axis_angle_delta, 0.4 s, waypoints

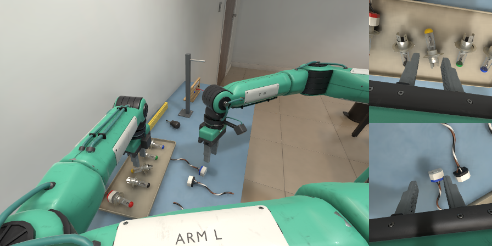R 444 272 890, -14 10 -99, -51 84 16, 42. L 533 506 883, 3 6 -100, 78 -63 -1, 36. Camera 102 514 1353, 73 -30 -62, -39 -92 -1

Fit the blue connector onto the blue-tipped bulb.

right position: -1.2 2.9 -2.0; rotation: 0.09 -0.93 0.36 16.6
left position: 10.0 -8.9 -1.3; rotation: 0.66 -0.55 0.52 13.2
